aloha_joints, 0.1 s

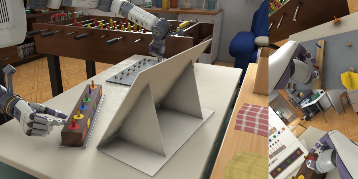R joints -1 16 -35 114 -34 -38 127, 531 -34 80, 62 73 -28, 77 -64 0, 8, tips 15 30 124, 16 63 125, 6 43 74, -10 40 66, -22 39 60. L joints 52 81 -74 70 60 -89 127, 358 725 40, 0 0 -100, 67 -74 0, 10, tips 15 -29 125, 15 -65 126, 7 -44 74, -10 -40 66, -21 -39 60. Torso joints 656. Base. Camera 1098 -397 448, -58 71 -40, 78 63 0
[0.909, 1.412, -1.295, 1.229, 1.056, -1.549, 2.215, 0.11, 0.015, -0.029, 0.125, 0.015, -0.065, 0.126, 0.007, -0.044, 0.074, -0.010, -0.040, 0.066, -0.021, -0.039, 0.060, -0.015, 0.286, -0.612, 1.988, -0.594, -0.662, 2.218, 0.08, 0.015, 0.030, 0.124, 0.016, 0.063, 0.125, 0.006, 0.043, 0.074, -0.010, 0.040, 0.066, -0.022, 0.039, 0.060, 0.656, 0.000, 0.000, 0.000]

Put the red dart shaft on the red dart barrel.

[0.909, 1.412, -1.294, 1.229, 1.056, -1.549, 2.215, 0.02, 0.015, -0.035, 0.125, 0.016, -0.059, 0.126, 0.007, -0.044, 0.074, -0.010, -0.040, 0.066, -0.022, -0.039, 0.059, -0.014, 0.286, -0.612, 1.988, -0.594, -0.662, 2.217, 0.08, 0.015, 0.030, 0.124, 0.015, 0.063, 0.125, 0.006, 0.043, 0.074, -0.010, 0.041, 0.066, -0.021, 0.039, 0.060, 0.656, 0.000, 0.000, 0.000]
